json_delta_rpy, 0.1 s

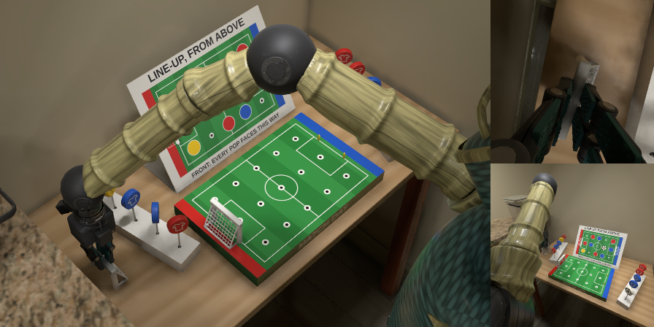R 812 151 87, 0 1 -100, -17 -98 -1, 13. Camera 10 685 1462, 39 -52 -76, -79 -61 0

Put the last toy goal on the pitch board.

{"arm": {"position": {"x": 0.2, "y": 0.7, "z": 20.5}, "grip": 0.08}}
